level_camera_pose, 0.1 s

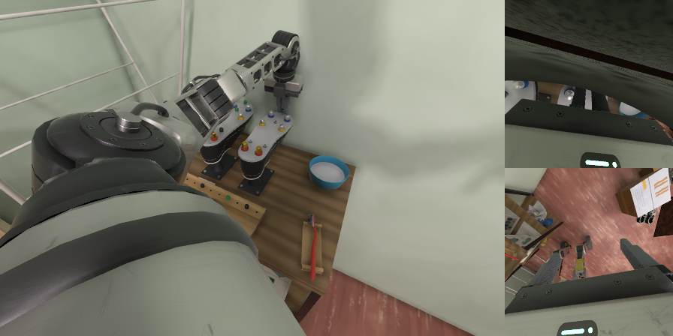R 431 264 -130, 0 100 0, 53 0 -85, 110. L 106 350 659, 9 98 19, 90 0 -44, 12. Base. Head 58 44. Camera 526, 0 69 72, 100 0 0
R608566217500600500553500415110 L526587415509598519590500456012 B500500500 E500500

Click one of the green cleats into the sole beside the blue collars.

L526589415509598519590500456000
